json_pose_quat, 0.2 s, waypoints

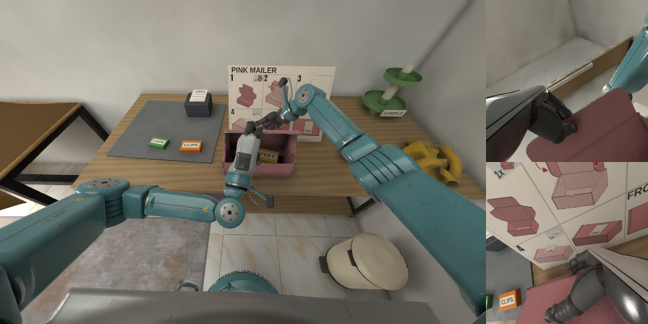R 654 -30 115, -18 89 -41, 56 -25 -79, 80, tips 15 -1 124, 21 94 126, 4 94 126. L 505 -27 235, 95 -24 -21, -22 -1 -98, 0, tips 16 -38 123, 21 -50 125, 3 -49 123. Base. Head 2 53. Camera 164 2 541, 61 2 -79, 3 -100 0
{"right": {"position": [0.654, -0.030, 0.115], "rotation": [0.535, -0.786, -0.297, -0.086], "gripper": 0.080, "thumb": [0.015, -0.001, 0.124], "index": [0.021, 0.094, 0.126], "middle": [0.004, 0.094, 0.126]}, "left": {"position": [0.505, -0.027, 0.235], "rotation": [0.369, -0.495, 0.600, -0.508], "gripper": 0.000, "thumb": [0.016, -0.038, 0.123], "index": [0.021, -0.050, 0.125], "middle": [0.003, -0.049, 0.123]}, "base": [0.000, 0.000, 0.000], "head": [0.033, 0.917]}

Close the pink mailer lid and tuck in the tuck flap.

{"right": {"rotation": [0.535, -0.786, -0.297, -0.085], "thumb": [0.015, 0.000, 0.125]}, "left": {"position": [0.507, -0.027, 0.232], "rotation": [0.417, -0.453, 0.570, -0.544], "thumb": [0.019, -0.068, 0.107], "index": [0.018, -0.025, 0.112], "middle": [0.004, -0.042, 0.119]}}
